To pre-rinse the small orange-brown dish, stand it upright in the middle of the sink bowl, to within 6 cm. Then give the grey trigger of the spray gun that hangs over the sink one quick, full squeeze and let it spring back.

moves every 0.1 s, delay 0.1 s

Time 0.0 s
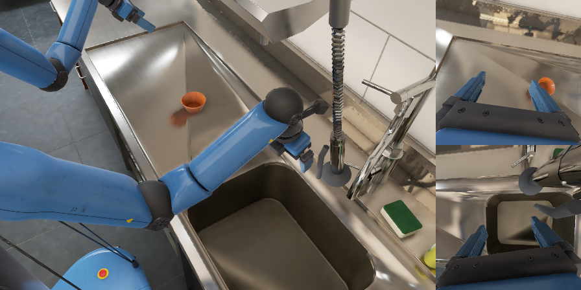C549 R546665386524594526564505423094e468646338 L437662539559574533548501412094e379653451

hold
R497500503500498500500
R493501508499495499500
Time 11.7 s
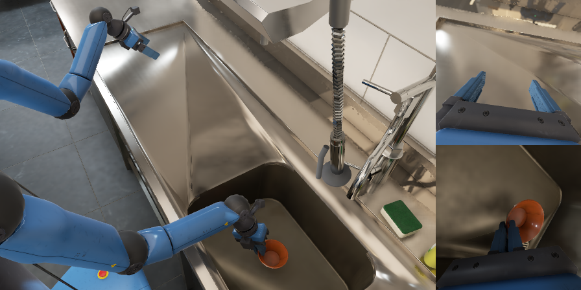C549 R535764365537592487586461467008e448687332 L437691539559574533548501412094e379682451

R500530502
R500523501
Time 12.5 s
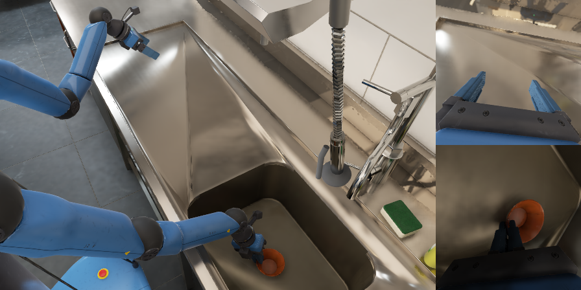C549 R535780366538592487586460467008e457681338 L437690539559574533548501412094e379681451

hold
hold
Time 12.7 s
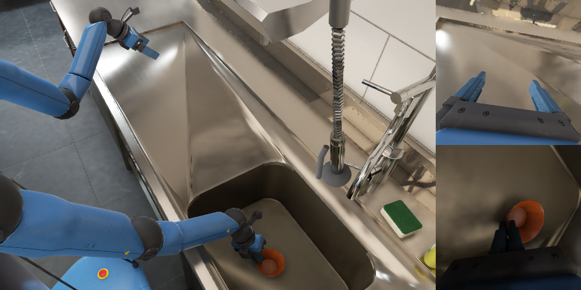C549 R535780366538591487585460467008e457681338 L436690539559574533548501412094e379681451

R499503500499500501540
R499503500499500501540
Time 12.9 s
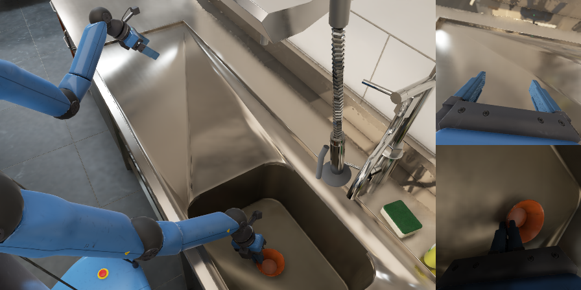C549 R535780366538591487585460467008e457681338 L437690539559574533548501412094e379681451

R499503499500500502540
R499503499500500502540
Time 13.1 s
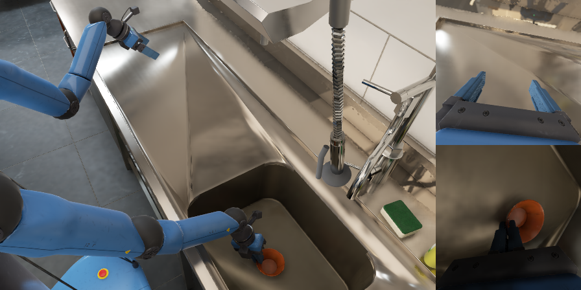C549 R535780366538591486585459467009e458681339 L436690539559574533548501412094e379681451

R500501500500499501535 L501500500
hold
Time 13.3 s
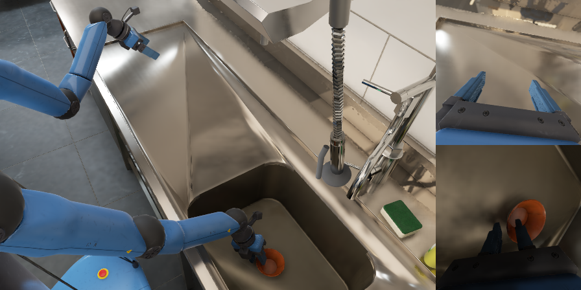C549 R535781366537592486586460468038e458681339 L437691539558574533548501412094e379682451

R499499499500500500500
hold
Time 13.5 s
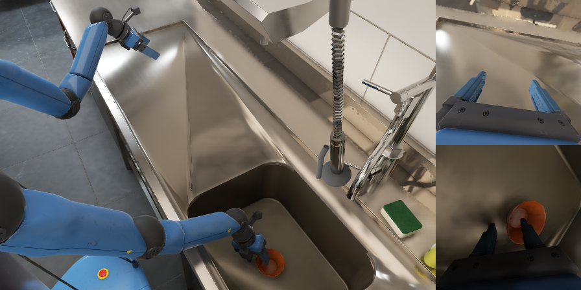C549 R535781366537592487586461468051e458681339 L437691539559574533548501412094e379682451

R500498500
R499495501
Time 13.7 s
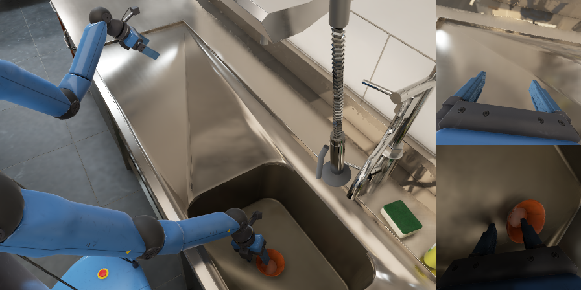C549 R535781366537592487586460468051e458681338 L437691539559574533548501412094e379682451

R498488501
R498479501
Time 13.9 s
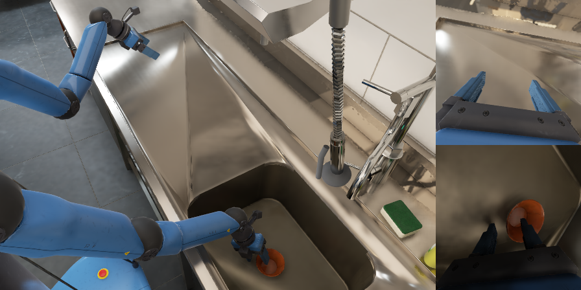C549 R535780366537592487586461468051e457682338 L437691539559574533548501412094e379682451

R497469501
R497460501
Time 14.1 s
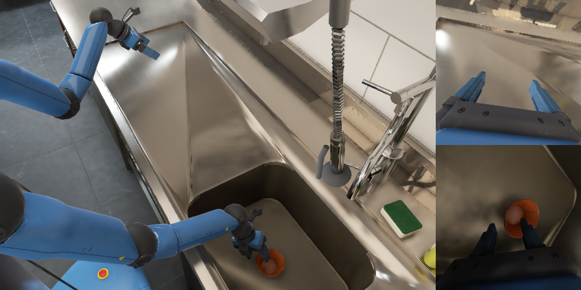C549 R534774366537592487586461468051e453684336 L437691539559574533548501412094e379682451

R498454502
R499449503
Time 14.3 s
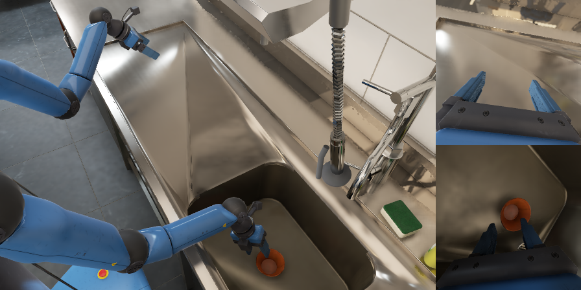C549 R534764366537592487586461468051e448687333 L437691539559574533548501412094e379682451

R499447505
R499447506
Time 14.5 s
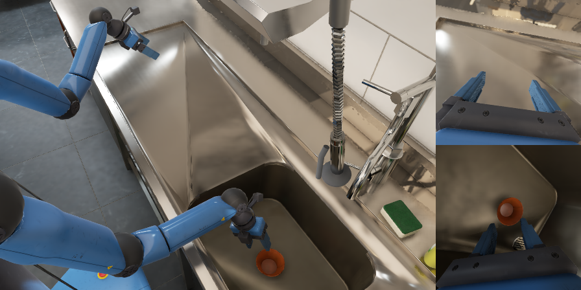C549 R533752367537592487586461468051e445688331 L437691539559574533548501412094e379682451

R498450505
R498455504
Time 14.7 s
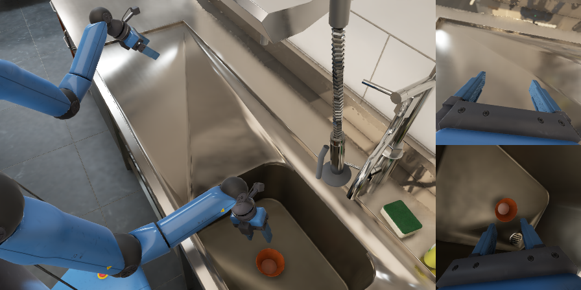C549 R533741368537592487586460468051e445689331 L437691539559574533548501412094e379682451

R499465504
R500477503
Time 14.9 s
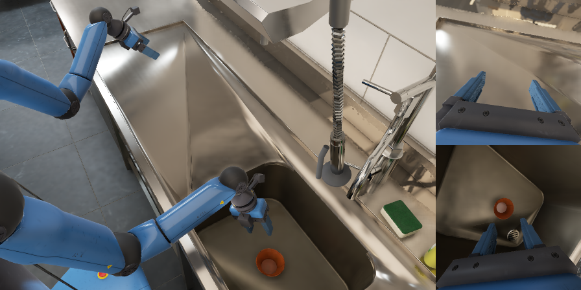C549 R533732369537592487586460468051e445688332 L437691539559574533548501412094e379682451

R500487501
hold
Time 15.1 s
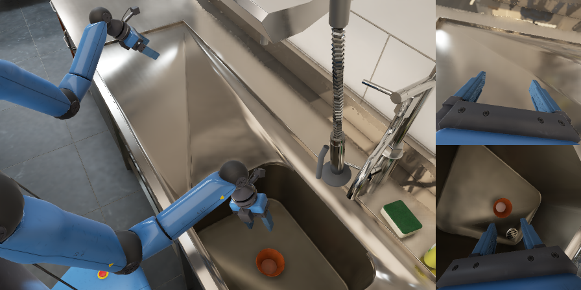C549 R532728370537592487586461468051e446688333 L437691539559574533548501412094e379682451

hold
hold
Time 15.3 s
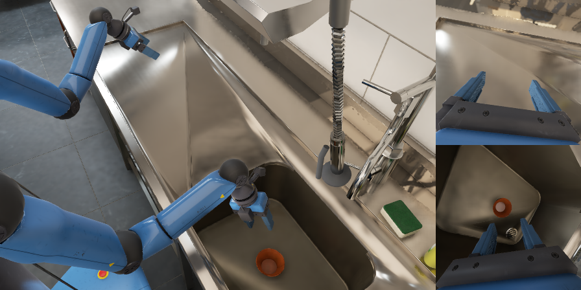C549 R532727370537592487586461468051e446688333 L437691539559574533548501412094e379682451

R503494502497498498500
R505487504494496497505
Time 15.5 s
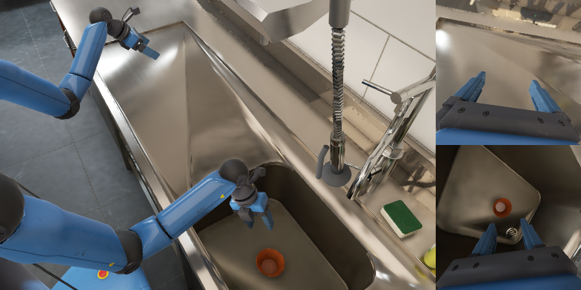C549 R533727370537592487586461468051e446688333 L437691539559574533548501412094e379682451

R508479507490493495500
R512471508486490493512
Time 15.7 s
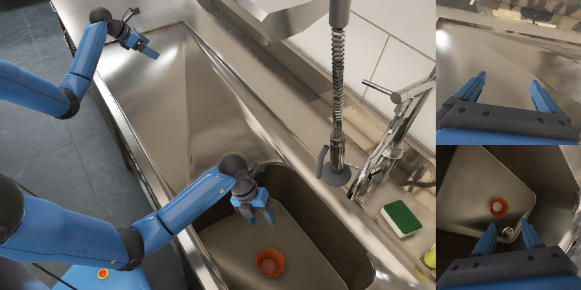C549 R534723371541590483586456474051e447687334 L437691539559574533548501412094e379682451

R516461511481487491500
R519454513476486491508
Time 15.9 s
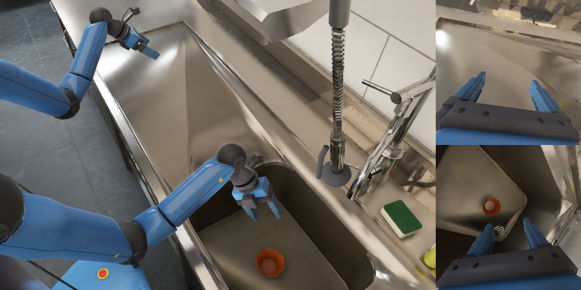C549 R537716373548584476585448488063e448686337 L437691539559574533548501412094e379682451

R520450515474486491500
R520449516473487491508
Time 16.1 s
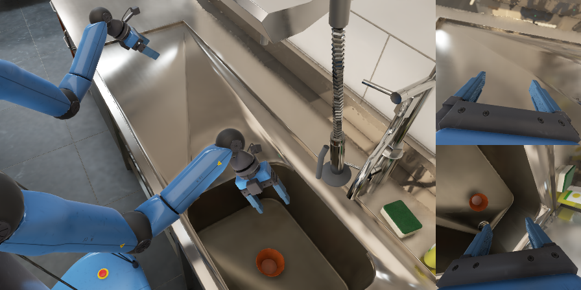C549 R540708375554578469582443502071e450683342 L437691539559574533548501412094e379682451

R519449516472488492500
R519448516471489493507
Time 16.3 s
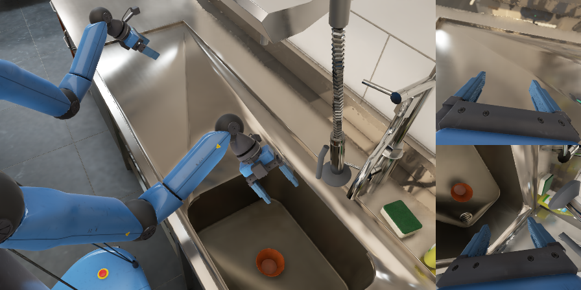C549 R546694380565563458576441528079e453679348 L437691539559574533548501412094e379682451

R519448515471491493500
R517450515472492494508
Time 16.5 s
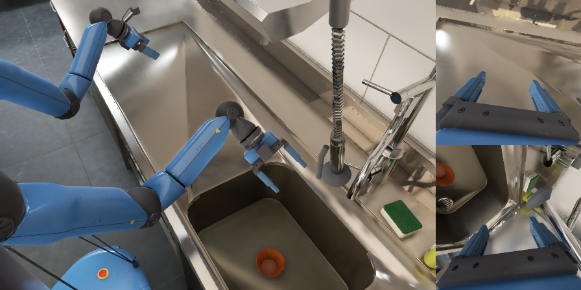C549 R550683383571550450570446546086e455675354 L437691539559574533548501412094e379682451

R515457514475494496500
R512464511479496496500
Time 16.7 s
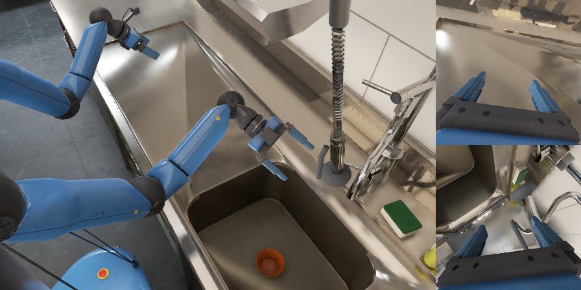C549 R554672386576536445565455561094e458671359 L437691539559574533548501412094e379682451

R508474508485498497500
R505484505491499498500
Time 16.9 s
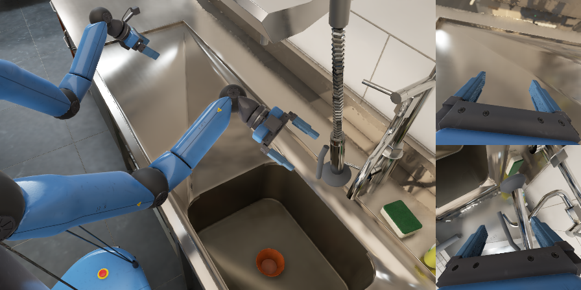C549 R556665389578526443563463568094e459667362 L437691539559574533548501412094e379682451

R503492502495499499500
hold
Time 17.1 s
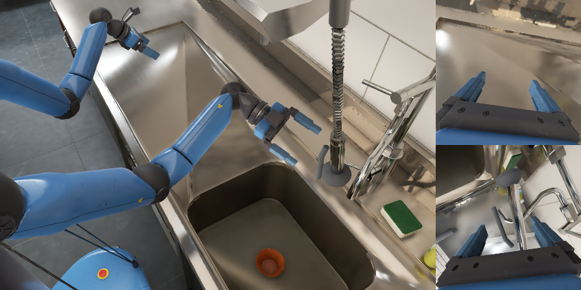C549 R557662390578522442562466571094e460665364 L437691539559574533548501412094e379682451

hold
hold
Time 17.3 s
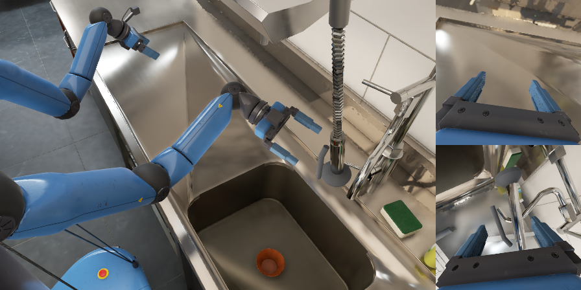C549 R557662390578521442562467571094e460665364 L437691539559574533548501412094e379682451

R503501497501500500500
R507501494
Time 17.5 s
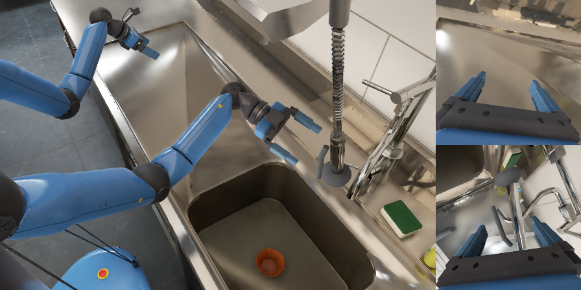C549 R557662390579521442562466571094e460665364 L437691539559574533548501412094e379682451

R514503489
R519504485501500500500
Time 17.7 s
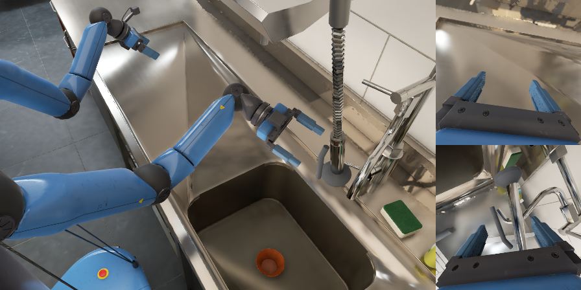C549 R560662388579521442562466571094e461665363 L437691539559574533548501412094e379682451

R522505483
R522506483
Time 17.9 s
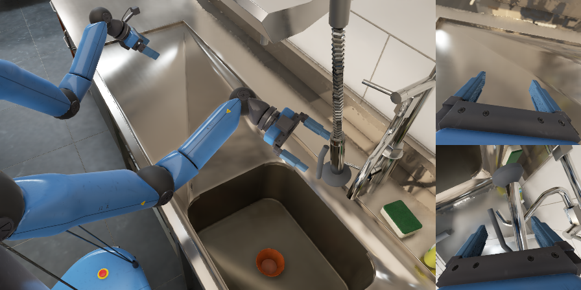C549 R564663384578522442562465571094e463664362 L437691539559574533548501412094e379682451

R520505486
R518504489
